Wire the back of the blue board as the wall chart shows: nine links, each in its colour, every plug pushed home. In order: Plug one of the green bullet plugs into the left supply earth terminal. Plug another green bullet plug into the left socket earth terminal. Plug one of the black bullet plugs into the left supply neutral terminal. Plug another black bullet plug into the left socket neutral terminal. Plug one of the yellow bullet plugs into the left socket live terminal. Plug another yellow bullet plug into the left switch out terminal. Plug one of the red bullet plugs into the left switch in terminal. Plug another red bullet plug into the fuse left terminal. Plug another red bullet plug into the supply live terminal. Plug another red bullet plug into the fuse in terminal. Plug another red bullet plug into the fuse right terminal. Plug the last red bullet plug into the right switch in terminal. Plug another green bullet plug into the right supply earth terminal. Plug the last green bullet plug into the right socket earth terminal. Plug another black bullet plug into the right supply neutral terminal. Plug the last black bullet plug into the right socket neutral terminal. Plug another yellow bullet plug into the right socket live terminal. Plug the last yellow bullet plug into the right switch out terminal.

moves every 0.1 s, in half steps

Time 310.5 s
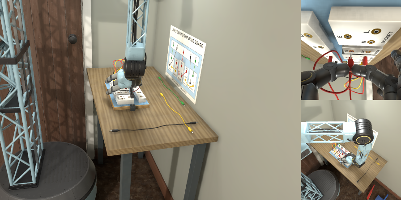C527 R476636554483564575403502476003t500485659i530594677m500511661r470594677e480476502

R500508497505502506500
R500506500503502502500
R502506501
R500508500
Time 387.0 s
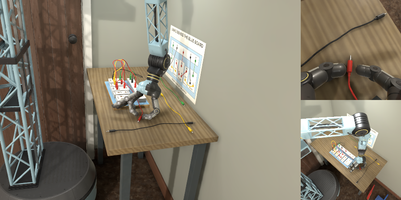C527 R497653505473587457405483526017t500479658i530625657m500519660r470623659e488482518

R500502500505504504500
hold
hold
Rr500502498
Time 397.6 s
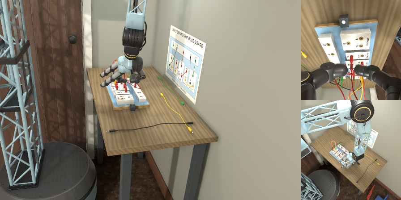C527 R480621537493590544401498488012t500481658i530622659m500517660r470625657e483443517

R509402502492574517500
R509426534495586524500
R511452556501590528500e488450529
R513468562506590529500e493468522
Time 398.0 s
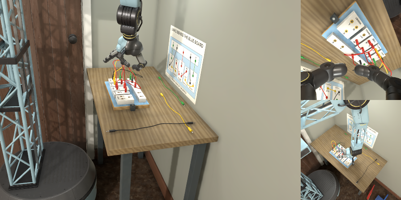C527 R482604542504591541414483548013t500481658i530624657m500517660r470625657e478425521

R512480564510588527500e496484509
R512488567513584522500e497494500
R512494561512574517500e512500534
R510498553507564510500e520500563
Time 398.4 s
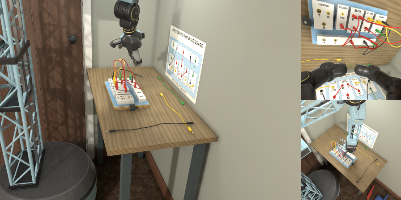C527 R485601554513590542457467584013t500481658i530624657m500517660r470625657e478423526

R509500552503558510500e519500564
R507500548498556509500e516498569
R509498544497554508500
R510500547494554508500
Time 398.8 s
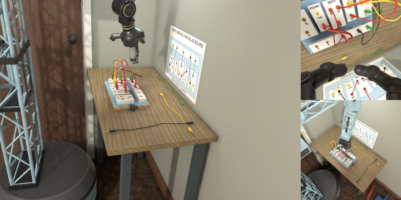C527 R487601566524591533505465593013t500481658i530625657m500517660r470625657e481422541

R510500553490556513500
R511500556488560516500
R514498558487564520500
R516498565485568526500
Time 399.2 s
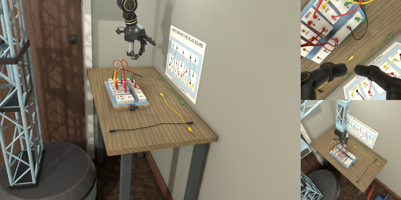C527 R490601577523596515550475583013t500481658i530625657m500517660r470625657e482419565

R519498574486572532500
R524500585490574537500
R524500591493572540500
R528508606495558536500
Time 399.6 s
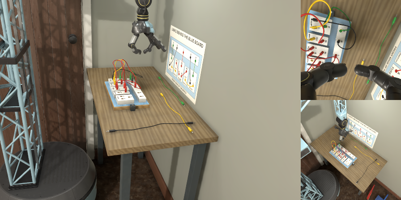C527 R494601593501600500590499544013t500481658i530625657m500517660r470625657e477417589

R531522621497540528500
R529550617496518519500
R523580600493498510500
R517604570494490505500
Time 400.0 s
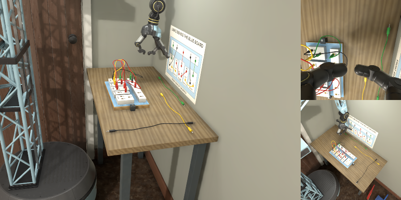C527 R499612617485599497595516528013t500481658i530625657m500517660r470625657e477432612

R512616547496492505500
R510620530498494506500
R507618520498496506500
R503596512499498504500
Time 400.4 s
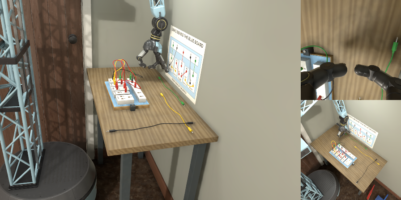C527 R501637625479597492592522531013t500481658i530625657m500517660r470625657e480459621

R501566506
R503534500501500498500
hold
hold
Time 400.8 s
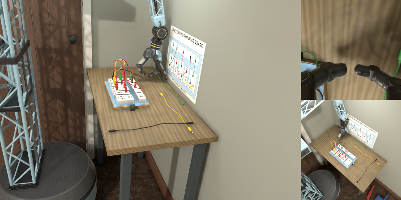C527 R502646625478597492592523531013t500481658i530625657m500517660r470625657e481469621

hold
R498500499
R500506500
R500510500
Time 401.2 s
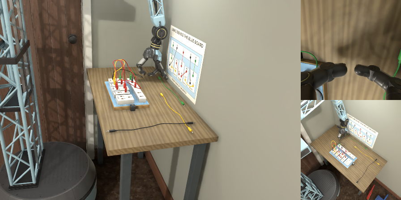C527 R501647625478597492592523531013t500481658i530625657m500517660r470625657e481469621

R500512500
R500510500
R500510500
R501510498
